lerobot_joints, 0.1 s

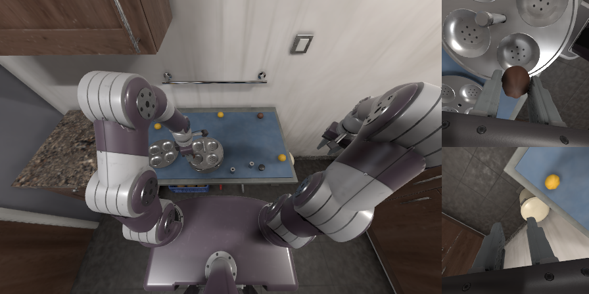R joints 42 4 21 104 0 46 -1, 332 -430 1133, 7 -7 -100, 66 75 0, 33. L joints -8 13 20 121 0 26 111, 360 149 1025, 0 0 -100, -98 -22 0, 37. Torso joints 784. Base. Head 0 57. Camera 11 -1 1646, 54 0 -84, 0 -100 0
{"right_j1.pos": 41.6, "right_j2.pos": 3.7, "right_j3.pos": 20.5, "right_j4.pos": 104.1, "right_j5.pos": -0.1, "right_j6.pos": 46.2, "right_j7.pos": -0.6, "right_grip.pos": 35, "left_j1.pos": -7.6, "left_j2.pos": 13.2, "left_j3.pos": 19.8, "left_j4.pos": 121.0, "left_j5.pos": -0.4, "left_j6.pos": 26.2, "left_j7.pos": 110.5, "left_grip.pos": 40, "t1.pos": 784.2, "forward.pos": 0.0, "left.pos": 0.0, "turn_left.pos": 0.0, "pan.pos": 0.1, "tilt.pos": 57.4}

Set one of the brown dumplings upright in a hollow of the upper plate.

{"right_j1.pos": 41.6, "right_j2.pos": 3.7, "right_j3.pos": 20.5, "right_j4.pos": 104.1, "right_j5.pos": -0.1, "right_j6.pos": 46.2, "right_j7.pos": -0.6, "right_grip.pos": 35, "left_j1.pos": -10.5, "left_j2.pos": 15.9, "left_j3.pos": 21.0, "left_j4.pos": 119.3, "left_j5.pos": 0.2, "left_j6.pos": 23.7, "left_j7.pos": 112.9, "left_grip.pos": 39, "t1.pos": 784.2, "forward.pos": -0.1, "left.pos": -0.1, "turn_left.pos": 0.0, "pan.pos": 0.3, "tilt.pos": 57.4}
